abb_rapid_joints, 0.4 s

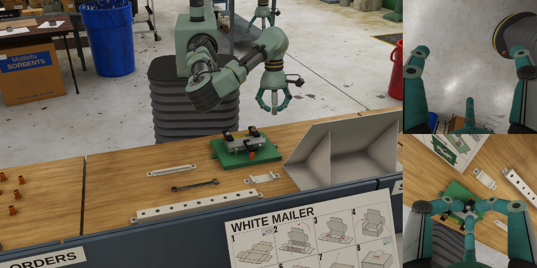R joints 118 94 -91 127 -144 150 -51, 284 -483 226, 5 -11 -99, -92 -39 -1, 23, tips 0 -20 133, 17 9 133, -17 10 133. L joints -10 121 5 106 -89 91 -100, 376 476 235, 0 0 -100, 0 -100 0, 142, tips 0 82 147, 71 -41 147, -71 -41 147. Torso joints 371. Base. Camera 60 -1544 788, -2 86 -52, 100 1 -3
T_ROB_R: MoveAbsJ [117.7,93.6,-90.7,126.9,-143.9,149.7,-51.0], vmax, fine, tool0;
T_ROB_R: g_MoveTo 23.4;
T_ROB_R: Set_thumb [0.0,-19.9,133.0];
T_ROB_R: Set_index [17.1,9.3,133.1];
T_ROB_R: Set_middle [-17.1,9.8,132.8];
T_ROB_L: MoveAbsJ [-10.4,120.7,5.0,106.0,-88.9,90.6,-100.0], vmax, fine, tool0;
T_ROB_L: g_MoveTo 142.1;
T_ROB_L: Set_thumb [0.0,82.0,146.6];
T_ROB_L: Set_index [71.1,-41.0,146.5];
T_ROB_L: Set_middle [-71.1,-41.0,146.5];
Set_torso [371.0];
Set_base [0.0,0.0,0.0];

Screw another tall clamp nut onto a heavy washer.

T_ROB_R: MoveAbsJ [109.9,95.3,-88.0,108.1,-148.3,139.9,-86.6], vmax, fine, tool0;
T_ROB_R: g_MoveTo 23.5;
T_ROB_R: Set_index [17.3,8.8,132.9];
T_ROB_R: Set_middle [-17.3,9.8,132.7];
Set_base [-0.1,0.0,0.0];
